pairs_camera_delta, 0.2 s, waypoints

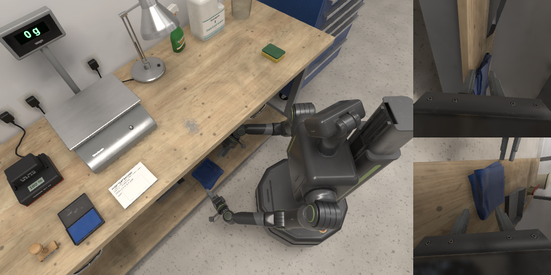R 94 112 1583, -53 78 33, -54 -1 -84, 52. L 10 338 1515, -57 -53 63, -21 -65 -73, 26. Camera 1743, -8 -51 -85

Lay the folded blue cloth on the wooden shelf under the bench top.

R: position x=+0 y=+0 z=+0 | L: position x=-3 y=-2 z=+1 rotation rx=-0.1 ry=+0.0 rz=-0.3
